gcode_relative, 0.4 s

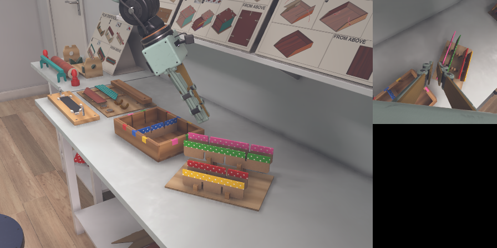R 712 -668 159, 37 -31 -88, -67 -74 -2, 15. Camera 122 -1495 584, 50 76 -41, 84 -55 -1

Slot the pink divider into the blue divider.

G91 G1 X8.7 Y-45.5 Z-4.3 A0.0 B0.2 C-11.3 S15.0
